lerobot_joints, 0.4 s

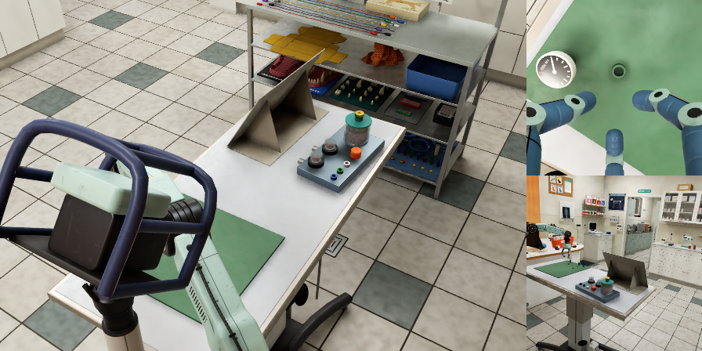R joints -24 51 47 -3 76 141, 603 265 98, 0 -1 -100, -44 -90 1, 40, tips 0 -28 146, 24 14 147, -24 14 147. Torso joints 282. Base. Camera -541 68 1225, 76 -11 -64, -14 -99 0
{"j1.pos": -23.7, "j2.pos": 51.1, "j3.pos": 46.7, "j4.pos": -3.4, "j5.pos": 75.6, "j6.pos": 140.6, "grip.pos": 28, "thumb_x.pos": 0.0, "thumb_y.pos": -27.9, "thumb_z.pos": 146.2, "index_x.pos": 24.4, "index_y.pos": 13.8, "index_z.pos": 146.9, "middle_x.pos": -24.4, "middle_y.pos": 14.4, "middle_z.pos": 146.6, "t1.pos": 282.1, "forward.pos": 0.0, "left.pos": 0.0, "turn_left.pos": 0.0}

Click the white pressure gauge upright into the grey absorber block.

{"j1.pos": -23.7, "j2.pos": 51.3, "j3.pos": 46.4, "j4.pos": -3.4, "j5.pos": 75.8, "j6.pos": 140.6, "grip.pos": 28, "thumb_x.pos": 0.0, "thumb_y.pos": -27.4, "thumb_z.pos": 146.2, "index_x.pos": 24.3, "index_y.pos": 13.9, "index_z.pos": 146.9, "middle_x.pos": -24.5, "middle_y.pos": 14.4, "middle_z.pos": 146.6, "t1.pos": 282.1, "forward.pos": -3.7, "left.pos": 61.0, "turn_left.pos": -3.0}
